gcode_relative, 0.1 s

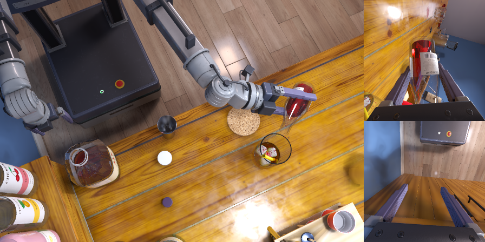R 520 -169 916, 0 0 -100, 0 100 0, 80. L 796 479 1081, 44 84 -31, -20 43 88, 58. Camera 910 77 1978, -22 10 -97, 41 91 0

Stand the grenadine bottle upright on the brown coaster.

T2 G91 G1 X-4.1 Y-2.0 Z-4.9 A-2.8 B-2.6 C0.6 S46.0
